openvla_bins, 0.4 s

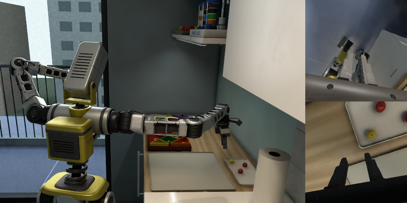R 398 241 1408, 13 95 28, -8 29 -95, 36. L -441 60 1497, -3 96 27, 97 -4 24, 14. Base. Camera 697, 2 -96 -27

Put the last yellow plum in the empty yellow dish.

158 150 98 125 129 144 84 128 128 128 128 128 128 32 128 128 128
